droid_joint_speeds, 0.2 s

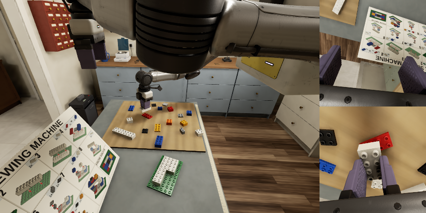R joints 29 38 -39 92 45 -94 -5, 501 -297 87, 0 -1 -100, -59 81 -1, 25. L joints 93 14 -78 70 88 -103 56, 614 49 442, 0 0 -100, 0 100 0, 94. Torso joints 479. Base. Camera 437 516 549, -3 -86 -50, -100 3 0

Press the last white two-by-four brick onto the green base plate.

[0.05, -0.29, -0.23, 0.27, -0.13, -0.23, 0.18, 1.00, 0.00, 0.00, 0.00, 0.00, 0.00, 0.00, 0.00, 0.00, 0.000, 0.000, 0.000, 0.00]
